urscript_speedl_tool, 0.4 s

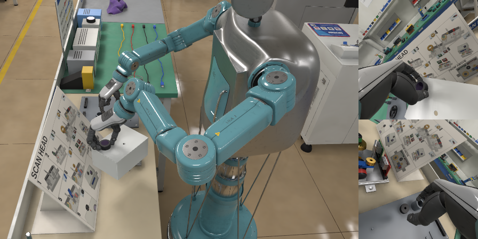R -216 907 1121, 0 100 0, -80 0 -60, 26, tips 15 18 125, 15 75 125, 6 44 74. L -168 753 763, 0 100 -1, 97 0 25, 25, tips 18 -26 124, 22 -67 125, 2 -66 125. Base. Camera 1775, 6 64 77, 100 -9 0

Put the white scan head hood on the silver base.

speedl(in_tool([0.000, 0.000, 0.000, 0.00, 0.00, 0.00]), a=5) # right
rq_move(186) # right
set_thumb([0.000, 0.000, 0.000]) # right
set_index([0.000, 0.000, 0.000]) # right
set_middle([0.000, 0.000, 0.000]) # right
speedl(in_tool([0.168, 0.037, 0.000, 0.01, 0.01, 1.35]), a=5) # left
rq_move(231) # left
set_thumb([0.000, 0.000, 0.000]) # left
set_index([-0.001, 0.003, 0.000]) # left
set_middle([-0.001, -0.003, 0.003]) # left
set_base([0.000, 0.000, 0.000])
